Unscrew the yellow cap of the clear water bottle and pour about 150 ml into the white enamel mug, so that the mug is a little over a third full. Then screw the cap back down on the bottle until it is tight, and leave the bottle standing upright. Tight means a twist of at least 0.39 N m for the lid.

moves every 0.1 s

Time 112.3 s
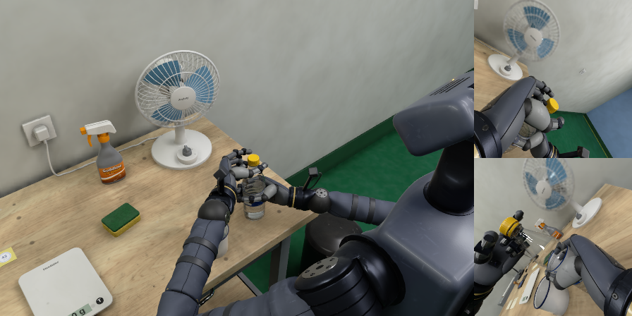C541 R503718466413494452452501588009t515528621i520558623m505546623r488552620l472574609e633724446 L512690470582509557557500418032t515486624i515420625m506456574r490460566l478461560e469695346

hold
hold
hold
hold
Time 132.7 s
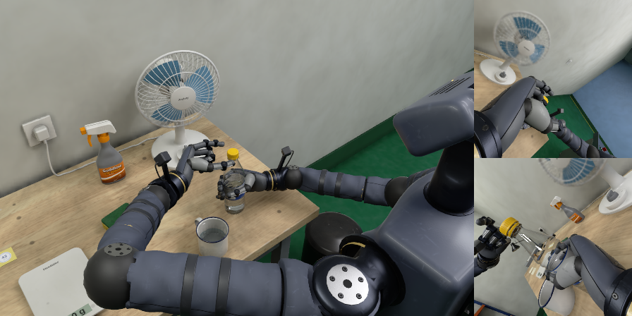C541 R489717469437491422422500563011t515527622i520558623m505547624r488552620l472574609e611714461 L492675458594509533533500406040t516491624i515416625m506456574r490460566l479461559e455640348

R451499513501522500500
R450500512501522500500
R450503512500521500500e450496470
R454506510500517499500e450489473
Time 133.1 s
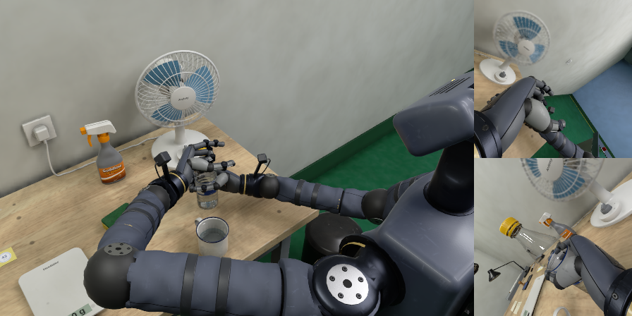C541 R467717475417490445445499583011t515527622i520558623m505547624r488552620l471574609e592714450 L492675458594509532533500405040t516491624i515416625m506456574r490460566l479461559e455640348

R461509508500512499500e453482480
R472509506500508499500e462480488
R483508503e474482495
R491507501e483486500
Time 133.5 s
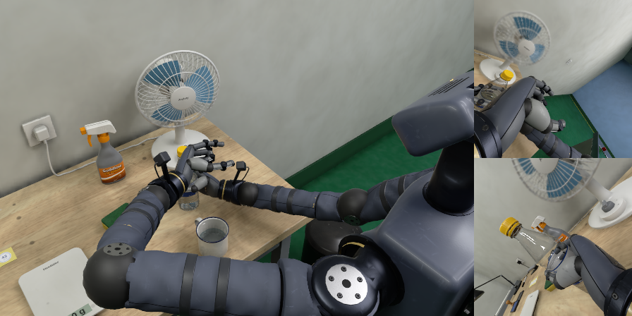C541 R453721478411491455455500589011t515527622i520558623m505547624r488552620l471574609e575706444 L492675458594509532533500405040t516491624i515416625m506456574r490460566l479461559e455640348

R496506501
R498505501
R499505500t502527492i500489497m500496498l501499500
hold
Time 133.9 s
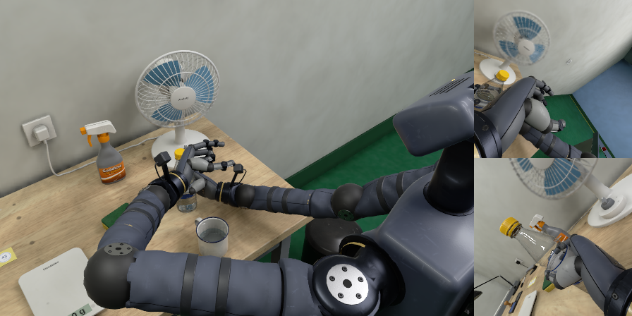C541 R452724479411491456455500590011t515527622i520558623m505547624r488552620l472574609e571703444 L492675458594509532533500405040t516491624i515416625m506456574r490460566l479461559e455640348

hold
hold
hold
R500502500
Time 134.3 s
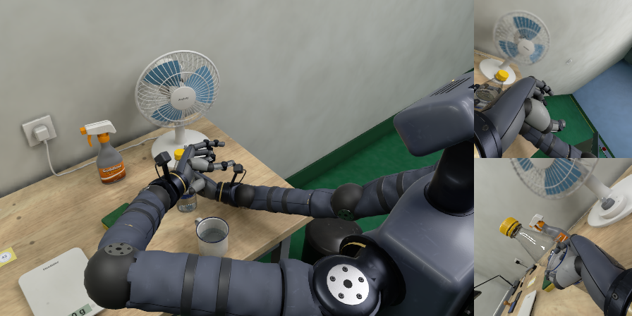C541 R452724478411491456455500590011t515527622i521559623m504547624r488552620l472574609e571703444 L492675458594509532533500405040t516491624i515416625m506456574r490460566l479461559e455640348

L499501500
L498501501
L498501501
hold
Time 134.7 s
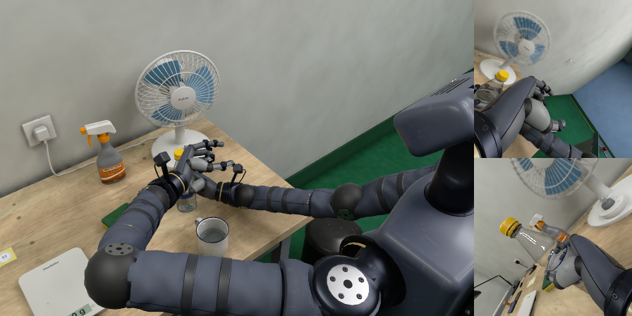C541 R452724479411492456456500590011t515527622i521559623m504547624r488552620l472574609e571703444 L492675458594509532533500405040t516491624i515416625m506456574r490460566l479461559e455640348

hold
L500500500
hold
hold
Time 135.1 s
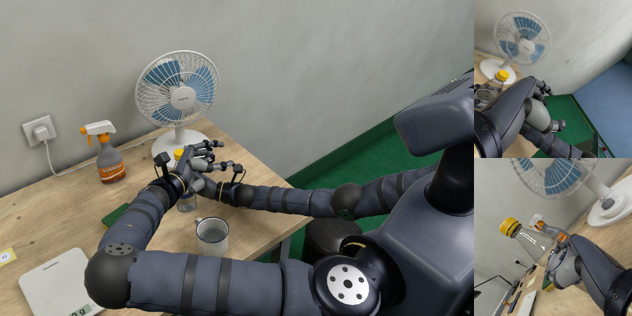C541 R452724478411492456456500590011t515527622i521559623m504547624r488552620l472574609e571703444 L492675458594509532533500405040t516491624i515416625m506456574r490460566l479461559e455640348

hold
hold
hold
hold
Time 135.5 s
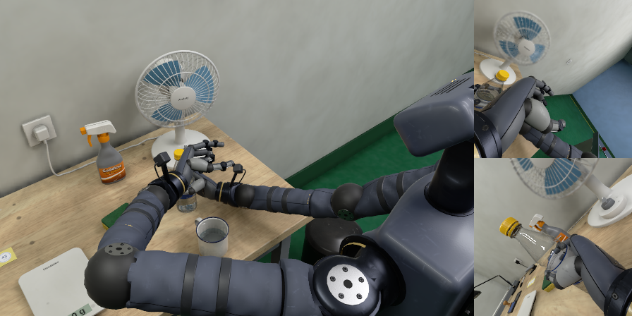C541 R452724478411492456456500590011t515527622i521559623m504547624r488552620l472574609e571703444 L492675458594509532533500405040t516491624i515416625m506456574r490460566l479461559e455640348

hold
hold
hold
hold
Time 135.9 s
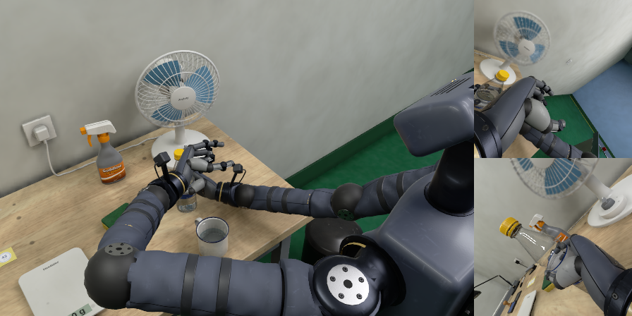C541 R452724478411492456456500590011t515527622i521559623m504547624r488552620l472574609e571703444 L492675458594509532533500405040t516491624i515416625m506456574r490460566l479461559e455640348

hold
hold
hold
hold
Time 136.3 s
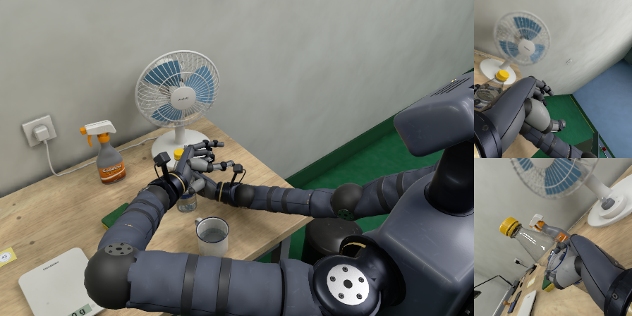C541 R452724478411492456456500590011t515527622i521559623m504547624r488552620l472574609e571703444 L492675458594509532533500405040t516491624i515416625m506456574r490460566l479461559e455640348

hold
hold
hold
hold
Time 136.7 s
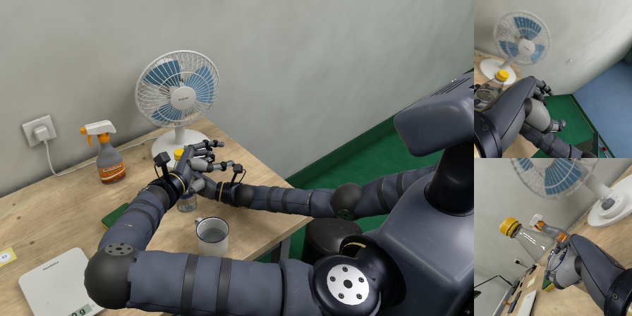C541 R452724478411492456456500590011t515527622i521559623m504547624r488552620l472574609e571703444 L492675458594509532533500405040t516491624i515416625m506456574r490460566l479461559e455640348

hold
Rt501518495i500492498m500498499r500499500l501500500
Rt500504500i500498500m500499500r500499500l501500500
Rt500499500i500501500m500501500r500501500l500501500
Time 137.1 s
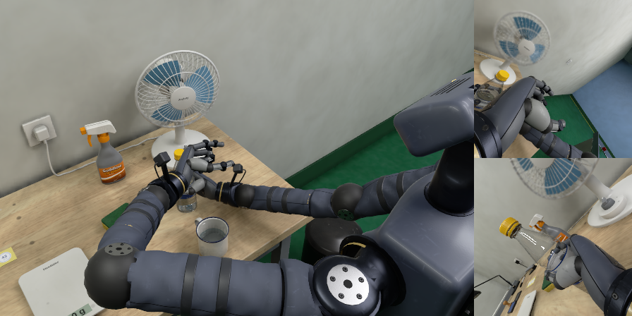C541 R452724479411492456456500590013t515526622i521560624m504547624r488552620l473574609e571703444 L492675458594509532533500405040t516491624i515416625m506456574r490460566l479461559e455640348

R501501501t500499500i500502500m500503500r500503500l499503500e501499504 L499500499
R505501503t500500499i500503500m500504500r500504500l499504500e507503506 L494497495
R510501505t500499500i500505500m500507500r500507500l500505500e513509506 L488493489
R517500508t499489501i500516501m500528501r500520501l499514500e522515508 L481488482
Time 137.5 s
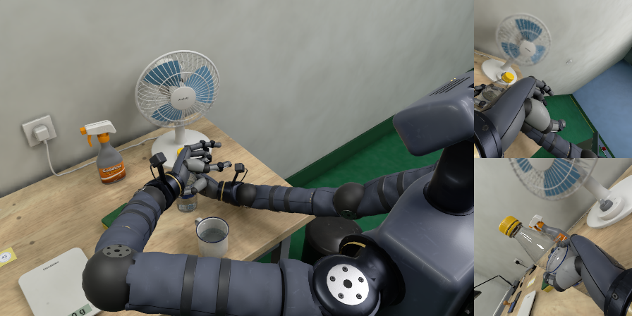C541 R454724480411491456455500590023t516520622i521565624m504552624r488557620l472578609e574704446 L489674456594509533533500405040t516491624i515416625m506456574r490460566l479461559e455639346

R522499511t499477501i499528500m501536499r500527501l501517498e529517512 L477484477
R528497514t499466499i499538498m500534500r500529502l501518495 L475483476e502494473
R531494515t500478499i500524499m500525499r500521501l501513494 L475484476e502499474
R533492515t500493500i500507500m499513501r500516500l500506497e536514511 L477486478e502498479
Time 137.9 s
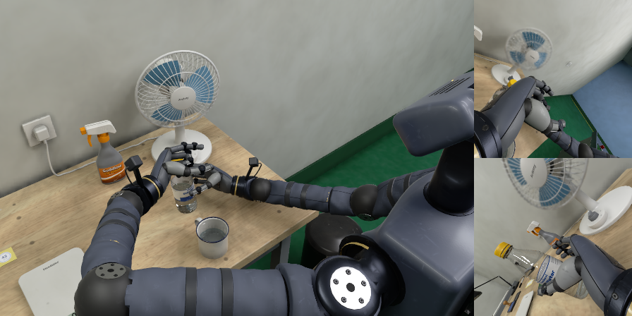C541 R465723485411492456456500590092t515489623i521601624m505591625r488589622l473598605e588711452 L479667446594509533533500406040t516491624i515416625m506456574r490460566l479461559e456636335

R532490515t500506501l499501499e533512508 L481488482e503496484
R529490514t500508501i500496501l500498501e529508508 L486491487e502497489
R525490513e525504509 L491493491e501498493
R520491510e520503507 L495497496
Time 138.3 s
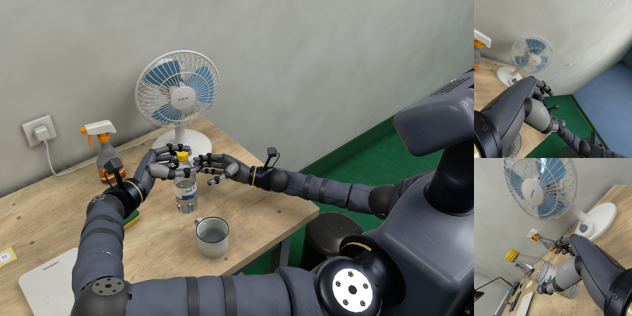C541 R477718491411492456456500590086t515496624i521598625m504597625r488597622l473597606e601715456 L472663440594509533533500405040t516491624i515416625m506456574r490460566l479461559e457635330

R516493508e516502505 L498499499
R512494506e511501503
R509495505
hold
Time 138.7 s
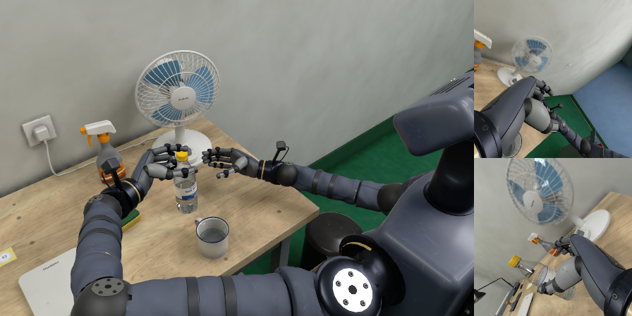C541 R483716494411491456456500590086t515497624i521598625m504597625r488597622l473597606e607716458 L472663439594509532533500405040t516491624i515416625m506456574r490460566l479461559e457635329

hold
hold
hold
hold
